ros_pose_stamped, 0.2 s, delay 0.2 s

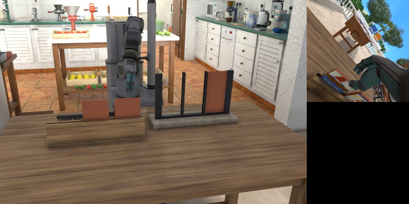R 585 -50 994, 12 -18 -98, 98 -11 14, 26, tips 12 20 104, 20 59 105, 5 59 105. Base. Camera 1632 -156 1339, -92 18 -36, 19 98 1
pose: {position: {x: 0.5853, y: -0.0496, z: 0.9941}, orientation: {x: 0.746, y: 0.656, z: -0.015, w: 0.108}}
gripper: {position: 0.0262}
thumb: {thumb_x: 0.0123, thumb_y: 0.0199, thumb_z: 0.1042}
index: {index_x: 0.0199, index_y: 0.0586, index_z: 0.1054}
middle: {middle_x: 0.0055, middle_y: 0.0588, middle_z: 0.1054}
base: {forward: 0.0000, left: 0.0000, turn_left: 0.000}

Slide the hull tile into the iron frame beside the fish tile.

pose: {position: {x: 0.5891, y: -0.0575, z: 0.9516}, orientation: {x: 0.707, y: 0.707, z: 0.017, w: 0.021}}
gripper: {position: 0.0261}
thumb: {thumb_x: 0.0124, thumb_y: 0.0193, thumb_z: 0.1042}
index: {index_x: 0.0198, index_y: 0.0583, index_z: 0.1054}
middle: {middle_x: 0.0055, middle_y: 0.0589, middle_z: 0.1053}
